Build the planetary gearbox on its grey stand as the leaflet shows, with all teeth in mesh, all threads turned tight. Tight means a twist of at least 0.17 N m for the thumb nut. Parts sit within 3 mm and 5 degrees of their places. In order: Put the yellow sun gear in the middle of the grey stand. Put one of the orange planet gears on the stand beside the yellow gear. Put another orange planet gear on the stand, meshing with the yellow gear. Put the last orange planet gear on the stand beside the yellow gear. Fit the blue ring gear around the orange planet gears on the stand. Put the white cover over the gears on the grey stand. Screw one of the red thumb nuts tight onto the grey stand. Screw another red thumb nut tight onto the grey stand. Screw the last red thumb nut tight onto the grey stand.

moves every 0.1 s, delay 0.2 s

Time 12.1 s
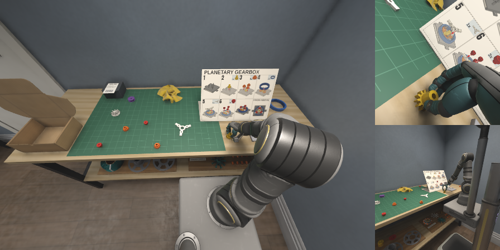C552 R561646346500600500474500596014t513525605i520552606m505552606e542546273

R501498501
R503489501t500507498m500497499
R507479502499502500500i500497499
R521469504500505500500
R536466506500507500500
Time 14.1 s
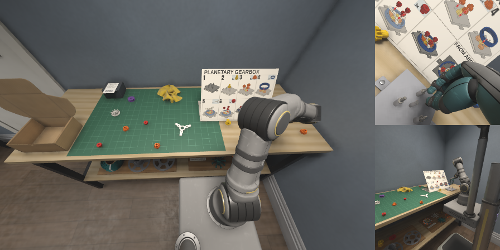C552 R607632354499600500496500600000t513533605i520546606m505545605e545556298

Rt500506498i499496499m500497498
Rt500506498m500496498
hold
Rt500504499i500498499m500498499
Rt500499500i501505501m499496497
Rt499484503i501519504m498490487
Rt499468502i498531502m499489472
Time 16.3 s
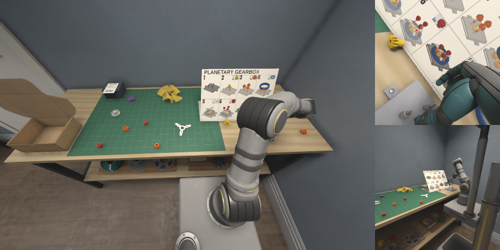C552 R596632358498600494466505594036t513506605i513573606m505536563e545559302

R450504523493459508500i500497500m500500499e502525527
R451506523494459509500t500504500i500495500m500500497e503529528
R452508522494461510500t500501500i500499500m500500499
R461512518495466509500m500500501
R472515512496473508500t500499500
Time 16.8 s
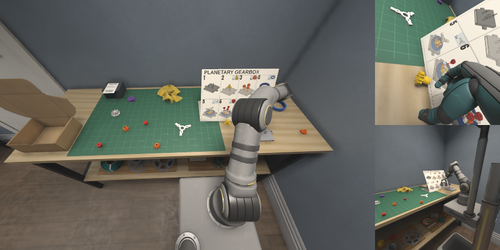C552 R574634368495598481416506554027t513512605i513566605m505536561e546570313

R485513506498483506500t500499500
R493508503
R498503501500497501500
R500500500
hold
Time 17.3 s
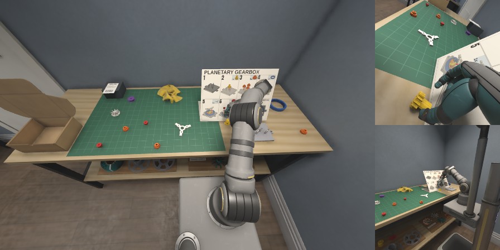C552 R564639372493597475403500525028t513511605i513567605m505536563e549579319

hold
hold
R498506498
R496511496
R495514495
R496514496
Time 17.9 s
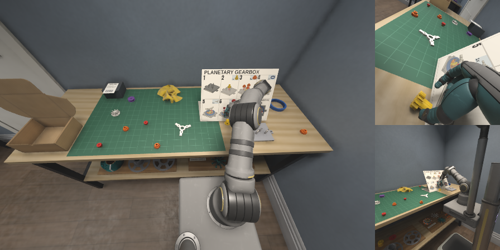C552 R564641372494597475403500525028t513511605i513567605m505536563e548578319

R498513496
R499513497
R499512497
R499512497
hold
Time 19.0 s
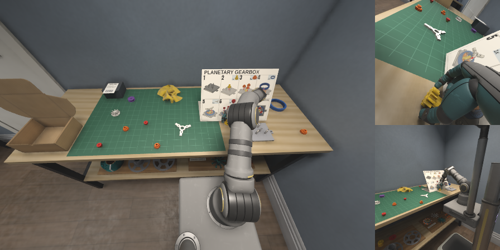C552 R562649370494597475403500525025t513513605i513565606m505536563e547579319

Rt500504500i500494500
Rt500504500i500494500
Rt500504500i500494500
Rt500503499i500496499m500500499
Rt501507498i501493498m500500498
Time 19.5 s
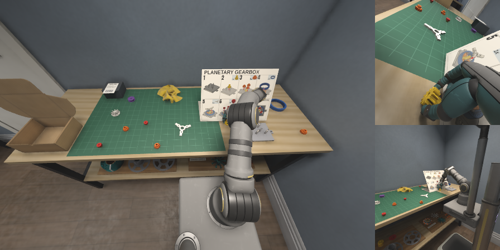C552 R562649370494597475403500525017t513518605i513559606m505536563e547579319

Rt501510498i501491498m500500497
hold
Rt501510498i501491498m500500497
hold
Rt500509498m500500497
hold
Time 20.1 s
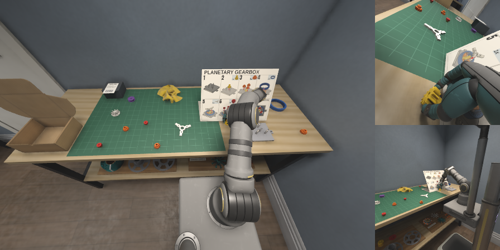C552 R562649370494597475403500525015t513519604i513558605m505536558e547579319

hold
R499495496504501498500m500500497
R498490493508503495500
R496489491510507490500e477469480
R495493492509511486500
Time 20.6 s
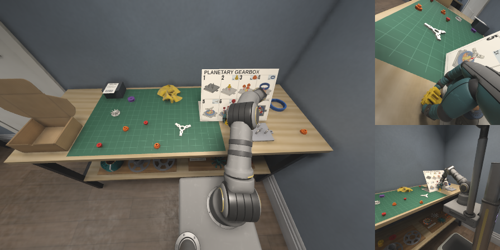C552 R562648369495598479403501526015t513519604i513558605m505537555e545575317

R495497494508514484500m500501499
R495498495507515484500
R495499495507515484500
R495500495508515485500
R495501496509515485500
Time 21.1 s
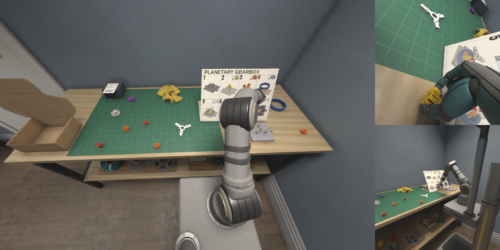C552 R561646366515598490413518546016t512519604i513558605m505537553e534562306

R495501496509515485500
R495500496510515485500
R495500496511515485500
R495500496511515485500
R495501496512515486500e488491474
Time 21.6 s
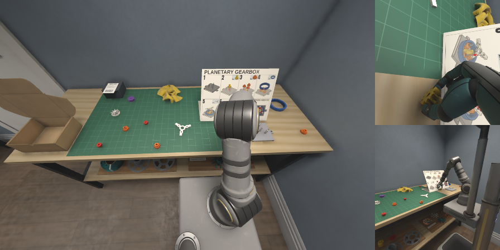C552 R559646365536593498431528567016t512519604i513558605m505537553e528554293

R495501496513514486500
R495501496514513486500
R495501496514513486500
R496502497514513487500
R496502497515512487500
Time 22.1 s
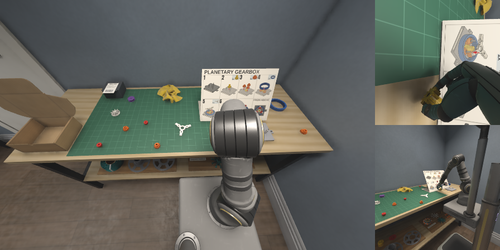C552 R557646363555583506454525585016t512519604i513558605m505537553e522551283

R496501497516512487500
R496501496517511487500
R496502496517511487500
R496504496515509488500
R497506497513507490500e473516505
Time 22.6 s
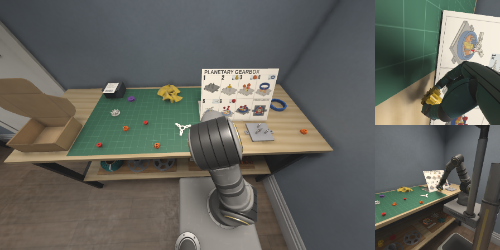C552 R556647362572568513474510596016t512519604i513558605m505537553e511554280

R498508498509504492500e480514507
R500509499505502495500e486512508
R500507500501501497500t502509499e492508506
Re496504503
hold
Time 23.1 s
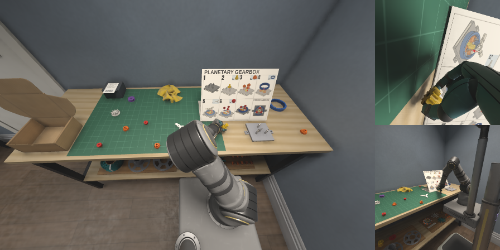C552 R555650361580558516481500598016t513519604i513558605m505537553e503560282

hold
Rt500507498i500493498
Rt500502500i500498500
Rt500499500i500501500
Rt500499500i501501500
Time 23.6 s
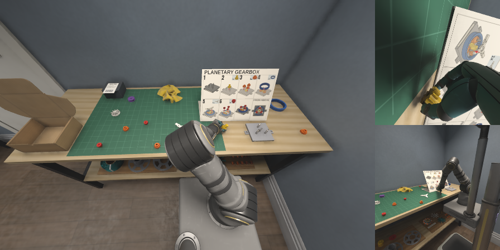C552 R555650361581557515481500598017t514519605i512558605m505537553e502561282

Rt500498500i500502500
Rt500498500i500502500
Rt500495500i500506500m500500501
Rt500494500i500507500m500499505
Rm500499506
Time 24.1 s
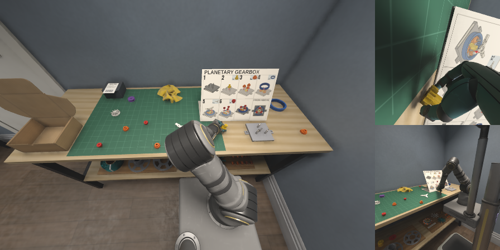C552 R555650361580557515481500598022t513515605i513562606m505537553e502561282

Rm500499506
Rt499499500m500500504
Rm500500503
R500499500
R494495499
R487490497500500501500
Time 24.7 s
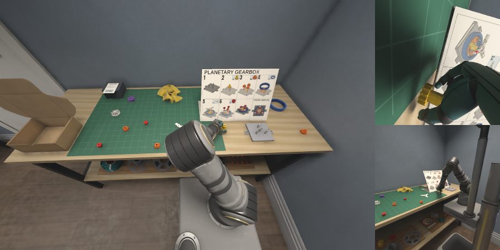C552 R555650361580557515481500598029t513510605i513567605m505536561e502561282

R483484495500500503500
R483480493499500507500
R487477491498500512500
R491478490497500514500
R496486492497500511500
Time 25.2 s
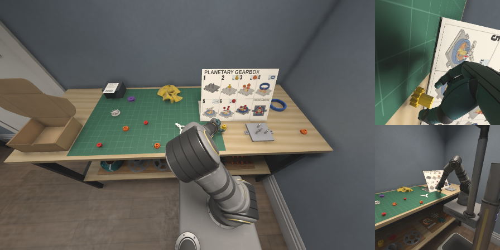C552 R549644359577562515481500598029t513510605i513567605m505536562e509554273

hold
hold
hold
hold
Ri500502500m500500501
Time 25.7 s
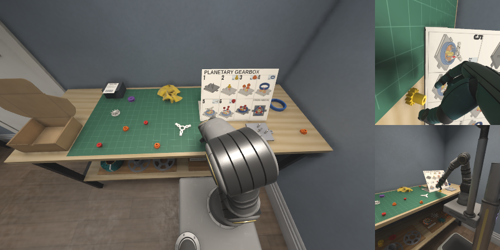C552 R547640356570571513481500598029t513510605i513567605m505536562e521549270

Rt500495500i501507501m500501510
Rt500488500i504514500m499509527
Rt500482499i505518499m499534539
Rt500484499i505512499m500550532
Rt500490498i504508498m501539515
Rm502523502
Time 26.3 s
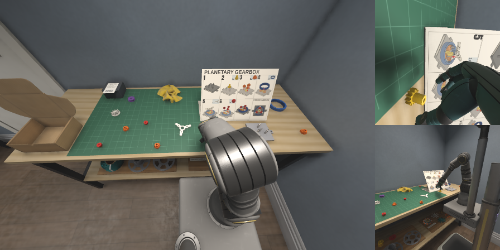C552 R547640356570571513481500598060t512496605i517584606m504554598e520549270

Rm501510499
hold
R506499503500499502500t500506501i500496500m500492500
R517497506499497505500t500512501i500491500m500487500
R528496510498495508500t500516501i500491499m500487500e532493503
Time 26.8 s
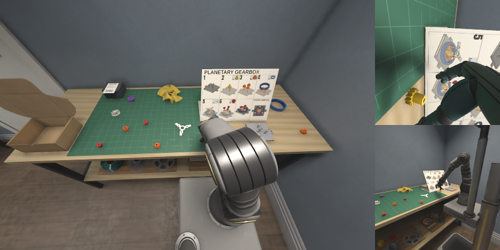C552 R547640356570571513481500598081t512490603i520585605m505588605e521549270

R536495512498493510500t500513500m500488500e539494503
R540495514498492511500t500512500i501494499m500488500
R541495514498491511500t500514500i501489500m500488500
R539496513498493512500i500487500m500490500
R532496510499496514500t500504500i500489500m500495500
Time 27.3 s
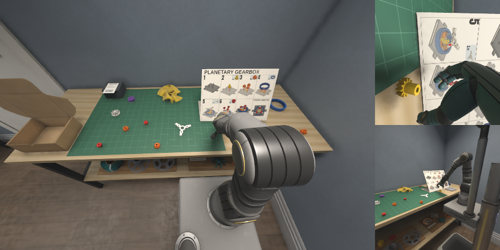C552 R559638361558580517472499596048t512510604i520572605m505568605e537546271

R521497506500501517500t500503500i500495500m500497500
R506497501500507518500t501500500i500499500m500499500
R493499498499511518500t501505499i500498499m500497499
R485500496499514517500t500500499i500499500m500499500
R483500496498514516500t500504500i500498500m500498500
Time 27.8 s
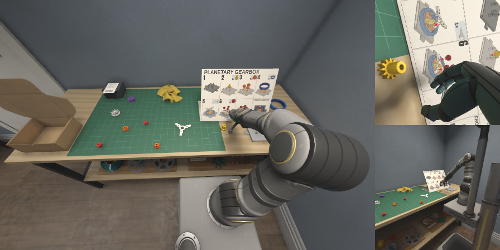C552 R568637364538591517473494596030t513518605i520561605m505560605e547547271

R484500495498515516500t500500501i500500501m500500501
R484500494496515516500t500502500i500499500m500499500
R483501494496516516500t500499500m500501500e473501503
R484502495495515515500e473502504
R484502495495514514500
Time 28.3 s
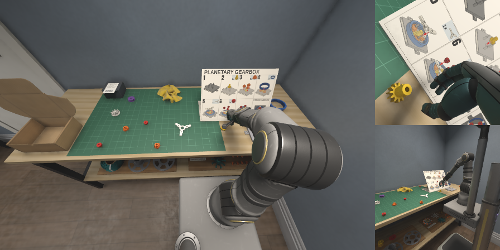C552 R560637361516598507497493600025t513521604i520559605m505558605e536546272

R488501496495511511500i500501500
R493500498497507507500
hold
hold
hold
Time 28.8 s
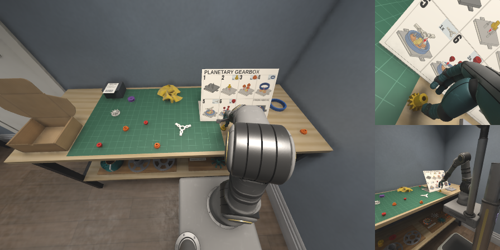C552 R554638359500600500515500599027t513520604i520559605m505559605e528547273

R502506503
R503512505
R503516506
R502516505
R501515503
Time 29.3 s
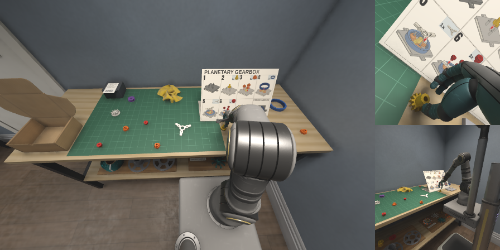C552 R555640360500600500515500599027t513520604i520559605m505559605e531547276

R501514501t500502500i500498500m500497500
R501509501500499500500t500504500i500495500m500495500
Rt500504500
Rt500504500i500495500m500495500
R500500500t500503500i500495500m500495500
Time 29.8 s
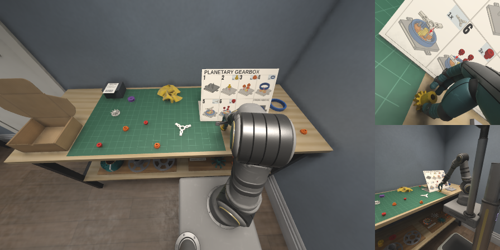C552 R555646361500600500515500599021t513522604i520556605m505556605e532548280

Rt500503500i500495500m500495500
Rt500499500i500495500m500495500
Rt500502499i499499499m500499499
R501499500t500506498i499499499m500499499
R503491500500499500500
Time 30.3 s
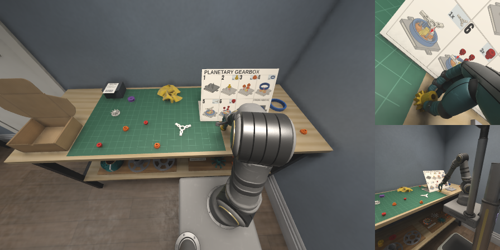C552 R555646361500600500514500599015t513523605i520550606m505550606e532548280

R508482500t500507499i500498500
R521475498500497500500m500498499
R535473495500496500500t500505499m500497499
R547474493500495500500
R553476492500495500500
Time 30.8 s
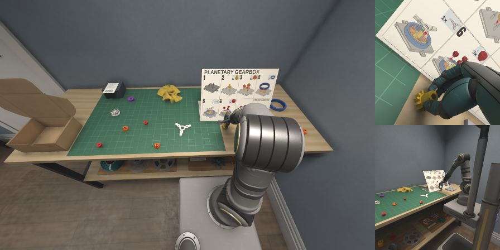C552 R560640360500600500512500599013t513526604i520552606m505551605e536547275

R556478493500495500500
R557480493500495500500
R557483493500495500500
R557486492500495500500
R556492493500495500500
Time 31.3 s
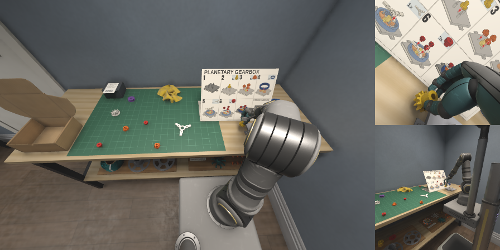C552 R583630357500600500504500600013t513525604i520552606m506551605e538548280

R553499493500496500500
R541509494500496500500
R526516496e513514525
R512514498
hold
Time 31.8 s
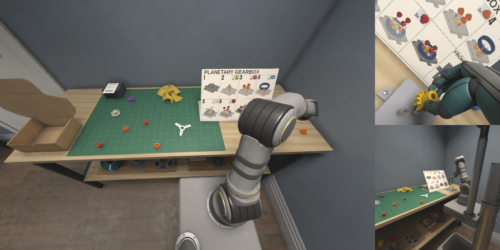C552 R605629354499600500497500600013t513525604i520552606m506551605e544555295

hold
hold
hold
R501502503500500502500
R502505504500500503500
R502508504500500503500
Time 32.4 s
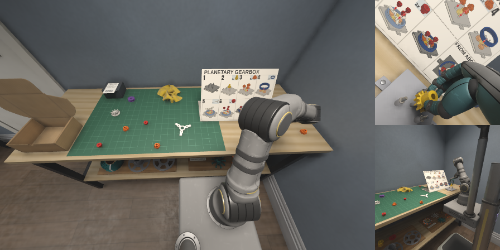C552 R606632353500600500497500600013t513525604i520552606m506551605e545556297

R501510502
R501513501
R500515501
R500517500
R500517500
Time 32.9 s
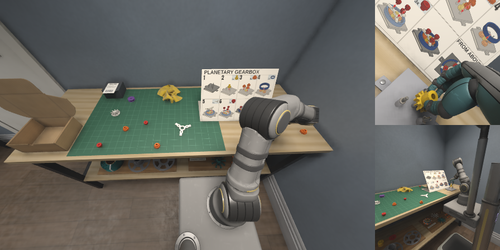C552 R607636355496600500497500600013t513525604i520552606m506551605e547558301

R500515500
R500512501
hold
R500504501
Rt501504499m500499499
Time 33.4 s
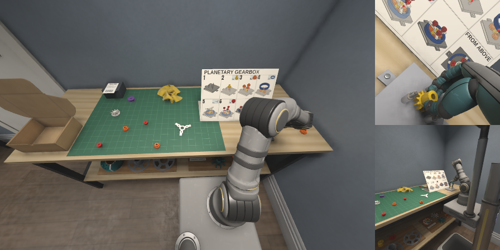C552 R607643354496600500497500600013t513525604i520551606m505551605e548560303

Rt501505499i499497499
hold
Rt500505499i500498499m500499500
R500500500500499500500t500502500i500499500m500499500
Rt500499500i500501500m500501500
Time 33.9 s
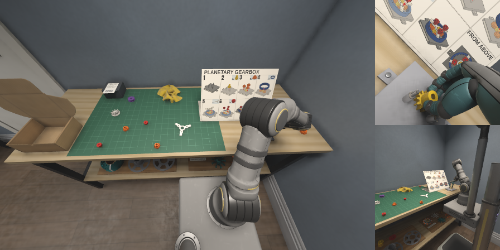C552 R607643355496600500497500600013t514524604i520551605m505550605e548560303

Rt500499500i500502500m500502500
Rt500498500i500502500m500502500
Rt500497500i500503500m500503500
R500500501t500497500i500503500m500504500
Rt500499500m500504500
R500498501m500504500
